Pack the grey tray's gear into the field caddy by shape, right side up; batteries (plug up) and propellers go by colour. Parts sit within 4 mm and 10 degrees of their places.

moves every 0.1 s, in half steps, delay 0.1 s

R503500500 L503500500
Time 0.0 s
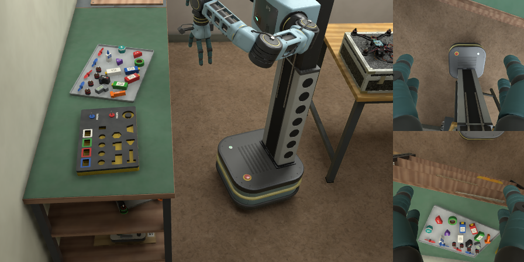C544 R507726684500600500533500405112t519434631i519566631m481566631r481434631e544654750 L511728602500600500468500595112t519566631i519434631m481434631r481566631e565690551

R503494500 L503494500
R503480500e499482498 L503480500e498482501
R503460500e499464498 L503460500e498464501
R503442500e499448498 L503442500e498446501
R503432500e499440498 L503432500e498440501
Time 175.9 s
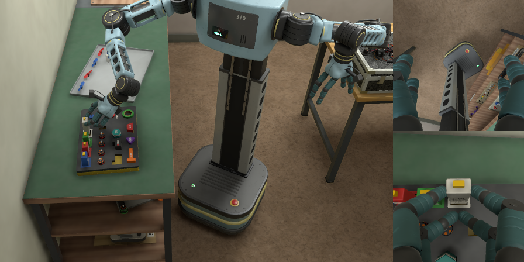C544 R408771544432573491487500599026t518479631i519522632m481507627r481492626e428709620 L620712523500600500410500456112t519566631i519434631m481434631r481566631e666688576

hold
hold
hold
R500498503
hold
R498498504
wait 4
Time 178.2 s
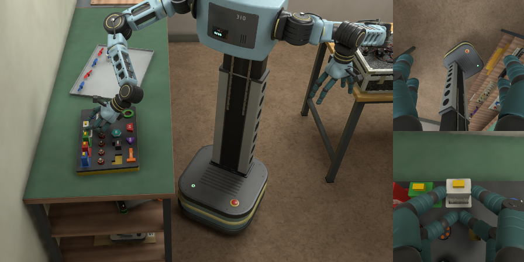C544 R408777544427568491487499599026t518479631i519522632m481507627r481492626e430712618 L620712523500600500410500456112t519566631i519434631m481434631r481566631e666688576

hold
hold
hold
R500502503t500509497i499486495
Rt500503499i500495499m500499500r500501500
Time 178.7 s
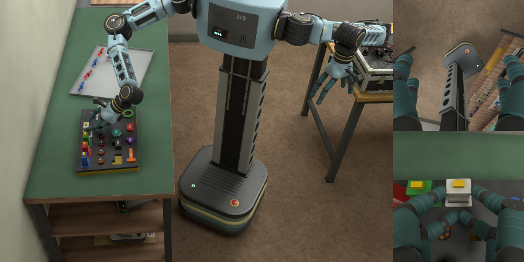C544 R408778544427568491486499599026t518479631i519522632m481507627r481492626e430713618 L620712523500600500410500456112t519566631i519434631m481434631r481566631e666688576

R500502503t500499500i500501500m500501500r500499500
R501498502t500497500i500503500m500503500r500497500
R501478502t500495500i500505500m500505501r500495501
R502454506499502498500t500495500i500504499m500513503r500489503
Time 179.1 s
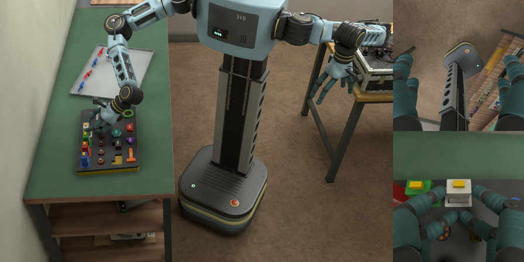C544 R408778544427568491486499599032t518477631i519525632m481508627r481491627e430713618 L620712523500600500410500456112t519566631i519434631m481434631r481566631e666688576

R500430524499504496500t500498500i500501499m500514503r500488503
R498418550501508487500m500512503r500489503
R496432593501516477500t500501500i500499500m500508502r500492502
R494456634502522464500i500499500
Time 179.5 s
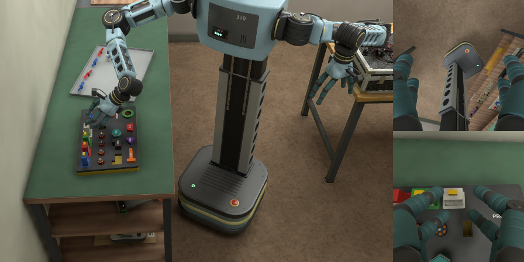C544 R408769548430571492488500599037t518474631i519527631m481522630r481479630e428709622 L620713523500600500410500456112t519566631i519434631m481434631r481566631e666688576

R491478665502528457500r500497501
R490490681501530453500
R489494686500530451500m500501500
R486494686497532451500
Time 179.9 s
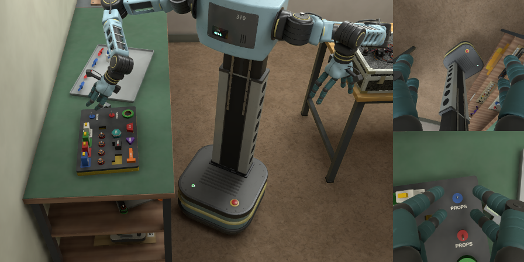C544 R407765568443582500499500600036t518474631i519526631m481525631r481475631e424701641 L620712524500600500410500456112t519566631i519434631m481434631r481566631e666688576

R484494687496532452500
R484494687493532451500e564406643
R483496688491532452500
R483496688488532452500
